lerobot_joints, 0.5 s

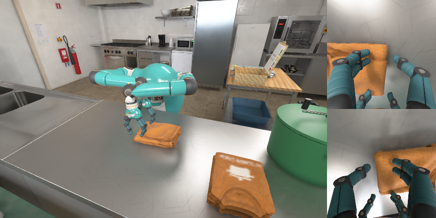R joints 122 36 -76 107 95 -81 7, 412 72 48, 11 13 -99, -2 99 13, 49, tips 0 -34 145, 12 32 147, -12 33 147. L joints 122 46 -83 90 -85 91 -20, 540 73 48, 11 13 -99, 1 -99 -13, 51, tips 0 35 145, 12 -33 146, -12 -34 147. Torso joints 407. Base. Camera 1146 450 576, -83 -30 -48, -34 94 -1
{"right_j1.pos": 122.2, "right_j2.pos": 36.3, "right_j3.pos": -76.0, "right_j4.pos": 106.6, "right_j5.pos": 95.0, "right_j6.pos": -81.3, "right_j7.pos": 6.7, "right_grip.pos": 39, "right_thumb_x.pos": 0.0, "right_thumb_y.pos": -33.6, "right_thumb_z.pos": 145.3, "right_index_x.pos": 11.5, "right_index_y.pos": 32.5, "right_index_z.pos": 146.6, "right_middle_x.pos": -11.5, "right_middle_y.pos": 32.8, "right_middle_z.pos": 146.7, "left_j1.pos": 121.6, "left_j2.pos": 46.3, "left_j3.pos": -82.7, "left_j4.pos": 90.2, "left_j5.pos": -84.7, "left_j6.pos": 91.4, "left_j7.pos": -19.8, "left_grip.pos": 41, "left_thumb_x.pos": 0.0, "left_thumb_y.pos": 34.8, "left_thumb_z.pos": 145.2, "left_index_x.pos": 11.5, "left_index_y.pos": -33.4, "left_index_z.pos": 146.3, "left_middle_x.pos": -11.5, "left_middle_y.pos": -33.6, "left_middle_z.pos": 146.6, "t1.pos": 407.1, "forward.pos": 0.0, "left.pos": 0.0, "turn_left.pos": 0.0}

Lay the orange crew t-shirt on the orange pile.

{"right_j1.pos": 120.7, "right_j2.pos": 36.2, "right_j3.pos": -77.9, "right_j4.pos": 109.6, "right_j5.pos": 90.0, "right_j6.pos": -79.5, "right_j7.pos": 10.0, "right_grip.pos": 41, "right_thumb_x.pos": 0.0, "right_thumb_y.pos": -35.6, "right_thumb_z.pos": 145.7, "right_index_x.pos": 11.5, "right_index_y.pos": 33.7, "right_index_z.pos": 147.0, "right_middle_x.pos": -11.5, "right_middle_y.pos": 34.4, "right_middle_z.pos": 147.0, "left_j1.pos": 120.1, "left_j2.pos": 46.4, "left_j3.pos": -84.1, "left_j4.pos": 93.7, "left_j5.pos": -89.0, "left_j6.pos": 88.7, "left_j7.pos": -16.6, "left_grip.pos": 41, "left_thumb_x.pos": 0.0, "left_thumb_y.pos": 35.3, "left_thumb_z.pos": 145.3, "left_index_x.pos": 11.5, "left_index_y.pos": -33.7, "left_index_z.pos": 146.3, "left_middle_x.pos": -11.5, "left_middle_y.pos": -33.6, "left_middle_z.pos": 146.7, "t1.pos": 406.9, "forward.pos": -0.1, "left.pos": 0.1, "turn_left.pos": 0.0}
